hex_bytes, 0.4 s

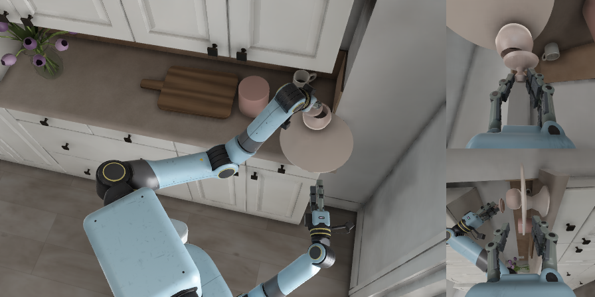R 253 1267 505, 7 0 100, 0 100 0, 45. L 243 1134 754, 44 77 46, -72 -1 70, 24. Camera 2261, -4 89 46, 100 5 0

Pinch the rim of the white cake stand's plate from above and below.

7FC8787FF800800800922803806807800800800D14
